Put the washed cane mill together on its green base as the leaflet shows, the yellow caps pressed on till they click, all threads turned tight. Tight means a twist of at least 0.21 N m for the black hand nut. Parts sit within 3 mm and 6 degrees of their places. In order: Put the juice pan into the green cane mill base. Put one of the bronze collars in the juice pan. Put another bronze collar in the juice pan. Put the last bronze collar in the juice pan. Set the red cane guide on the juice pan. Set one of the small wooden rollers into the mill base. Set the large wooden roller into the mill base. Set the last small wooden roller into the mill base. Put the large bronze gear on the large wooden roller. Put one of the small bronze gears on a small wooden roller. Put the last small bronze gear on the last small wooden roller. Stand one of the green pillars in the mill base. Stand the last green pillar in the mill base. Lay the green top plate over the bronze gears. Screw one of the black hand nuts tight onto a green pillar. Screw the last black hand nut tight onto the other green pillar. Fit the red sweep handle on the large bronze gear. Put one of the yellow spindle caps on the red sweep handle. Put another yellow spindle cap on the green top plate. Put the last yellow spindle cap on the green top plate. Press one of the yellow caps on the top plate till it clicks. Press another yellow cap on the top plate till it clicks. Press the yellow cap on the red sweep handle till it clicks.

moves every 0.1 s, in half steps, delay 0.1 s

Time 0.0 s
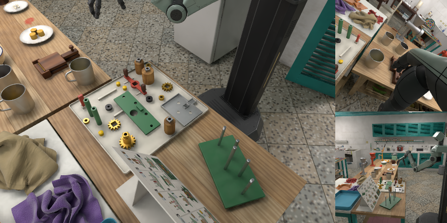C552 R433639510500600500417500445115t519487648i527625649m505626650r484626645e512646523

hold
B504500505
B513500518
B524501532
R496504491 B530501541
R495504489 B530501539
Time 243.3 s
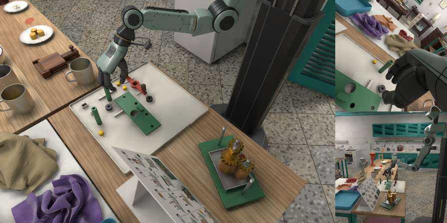C552 R446666420499600501425500433027t520533648i530579650m508579649r487548579e549617460

R445520540
R475530516500500500500
R497524502
hold
hold
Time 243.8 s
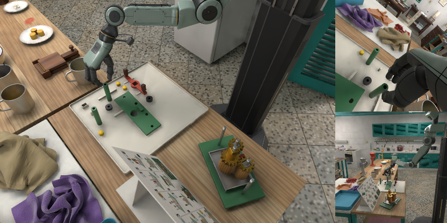C552 R432671430501600500426500433031t520531649i531581650m508581650r487548580e537610463

hold
R499522498
R498542497
R499546496
R501538497t500503500i500499500m500499500
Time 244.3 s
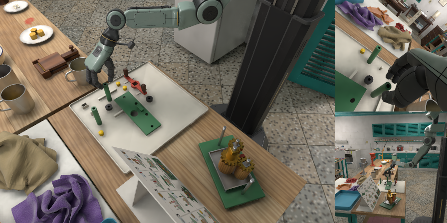C552 R433676429500600500426500433031t520531649i531581650m508581650r487548580e537610463

R502526499t500507500i500495500m500495500
R501514502i500492500m500492500
R500506500t500506500i500495500m500495500
Rt500505500i500495500m500495500
Rt500502499i500499500m500499500
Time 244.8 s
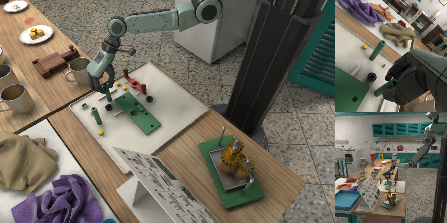C552 R432682429500600500426500433018t520537649i531574650m508575650r487548580e536609462

Rt500506498i500497499m500497499r500500498
R501502502t501512496i499495498m499495498r500500496
Rt501515495i499494498m499494497
Rm499494497r500500496
R502496499t500508498i499496499m500495498r500500497
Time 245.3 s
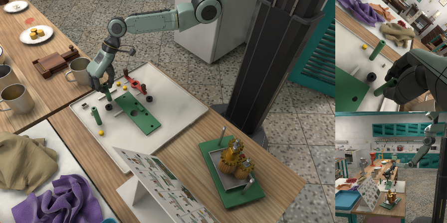C552 R432682429500600500426500433013t520541648i530572649m508573650r487548577e536609462

R502476499r500500497
R501452497r500500497
R512434490t500509498r500501497
R531430475r500501497
R560448449t500511497i500495499m500494498r500501497
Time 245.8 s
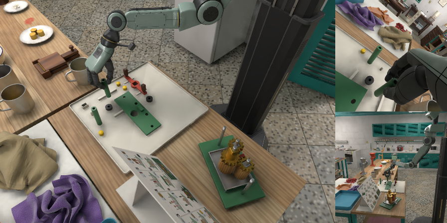C552 R434673428500600500426500433013t520540648i530572649m508573649r487549572e538611462

R585468426t500512496m500493497r500501497
R599478417t501513496i499494498
R600478416t501514496i499493498m500492497r500502498
R599478417
R600478419
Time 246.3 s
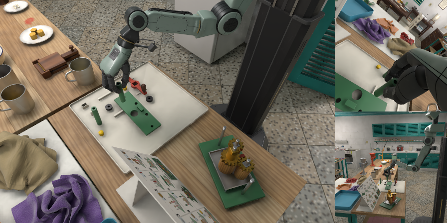C552 R456663409499600500425500433012t520541648i531571650m508573649r487551568e556620458

R600478419499500498500
R599480417
R599478417
R597478418
R597478418499500498500
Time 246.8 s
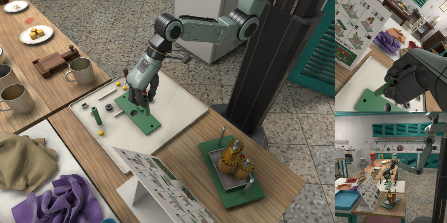C552 R483657387499600500425500434012t520541648i531571650m509574650r487552567e572624455

R597478418
R597478418
R597478418
R597476418
R598476420
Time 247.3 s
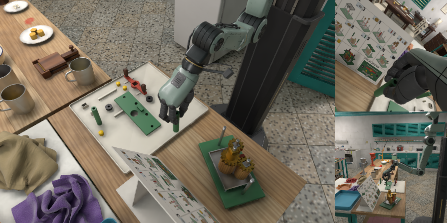C552 R510651364499600500425500434012t520541648i531571650m509573650r487552567e579625451

R598476420
R597478418499500498500
R597478418
R597476418
R597476418
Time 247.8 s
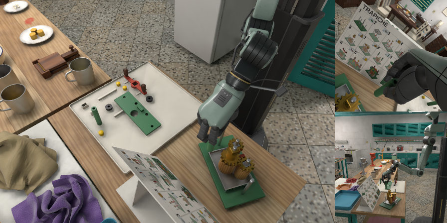C552 R537645341500600500425500434012t520541648i531571650m509573650r487552567e583622439

R595478419
R590486425
R576498437500500500500
R545518463
R514532489499500498500
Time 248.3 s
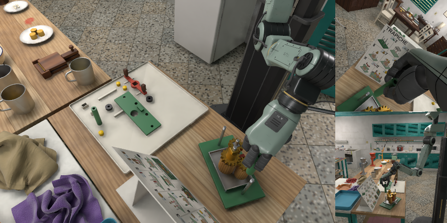C552 R562641321499600500425500434012t520541648i531571650m509573650r487552567e589616423

R499526503
hold
hold
hold
R500494500497500499500
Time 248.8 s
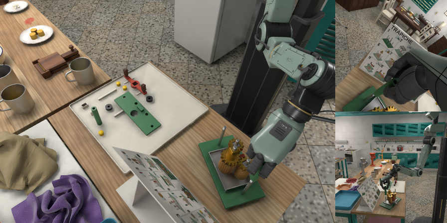C552 R564645319500600500425500434012t520541648i531571650m509574650r487552567e589616423

R499490503496500498500
hold
R499496503
hold
hold
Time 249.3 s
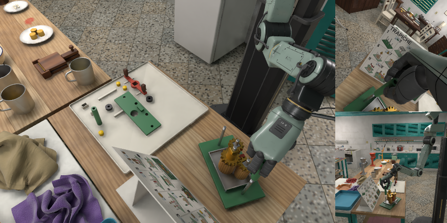C552 R564644320501600498425500434012t520541648i531571650m509574650r487552567e589617424

Rt502513496i498494498m499491497
R500504500
R500508500
R501510502
R501510502
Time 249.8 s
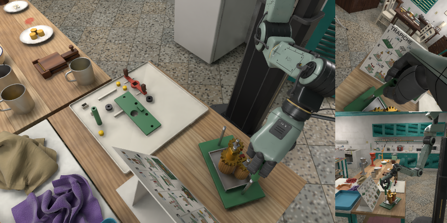C552 R564645319501600498425500434012t521541648i530571650m508573650r487552567e589617424

R500510500
R500508500
R500504500
hold
hold
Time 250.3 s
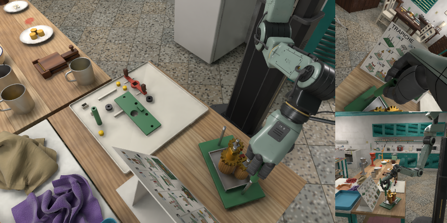C552 R564647319501600498425500434012t521541648i530571650m508573650r487552567e589617425

R500524500t500513496
R500548500
R499568503
R499576503t498513496i500500499m500491496
R500580500
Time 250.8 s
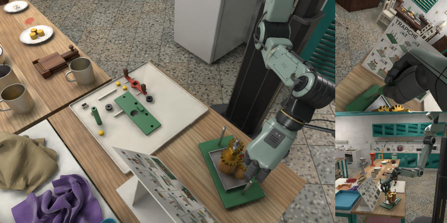C552 R564657319501600498425500434009t522542648i529566648m508573650r487552567e590618427

R500574500
R501578504t496511496i500500501
R498570504
R498550504
R499530506
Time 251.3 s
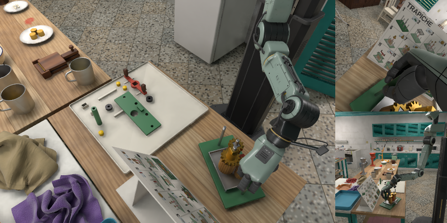C552 R565676319501600499425500434009t523542648i530568649m508573649r487552567e590619429

R499514506
Rt494512496
hold
hold
Rt497506498m500495498
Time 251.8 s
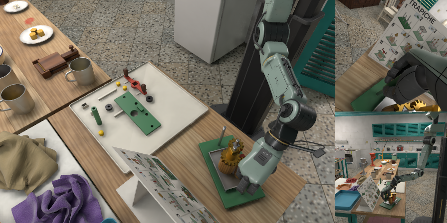C552 R565678319501600498425499434009t522542648i530568649m508573649r487552567e590619429

R496500505t501500500i500501500m500499500
Rm500501500
Rt500499500i500501500
Ri500501500m500501500
R498496501t499499500i500501500m500501500
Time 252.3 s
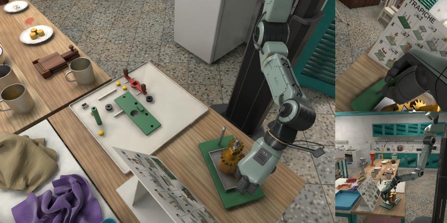C552 R564678319501600498425500434013t523540648i530569649m508575650r487552567e590619429

R498474501t499495500i500505500m500505500r500500501
R495450503t498497500i500504500m500502500r500499504
R470444512500502500500t497494500i500507500m500504500r500498504
R439454523500504500500t498495500i500507501m500504500r500498507
R408476534502506499500t498495500m500503500r500498507
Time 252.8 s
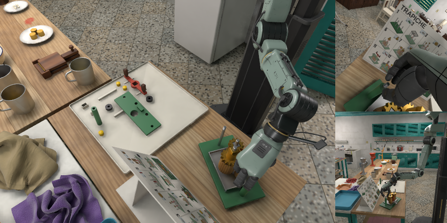C552 R560669321501600498424499435024t521535648i530576649m508579650r487550571e589619430

R384496542502508499500r500499506
R375504546500508500500r500499504
R376504547500508500500r500500503
R377502549501508502500
R377502549499508503500i500501500r500500501
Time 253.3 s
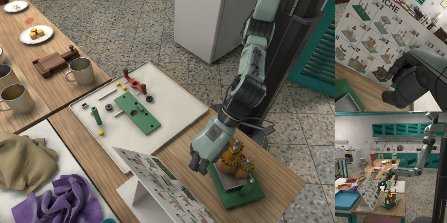C552 R528668333502600499420501441031t520531648i530580650m508581650r487549579e580620435

R380504550501508502500
R379504552501508502500
R380504557501508502500
R383504562501510502500
R387502564499510503500
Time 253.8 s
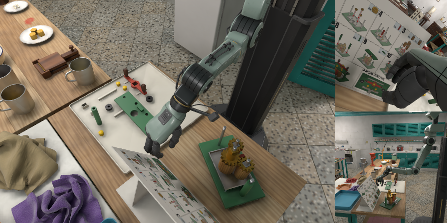C552 R494669348502600499415501447031t520531648i530581650m508581650r487549579e569619437

R389504567499508503500
R388504570501508502500
R389504572501508502500
R392504575501508502500
R394502579501510502500
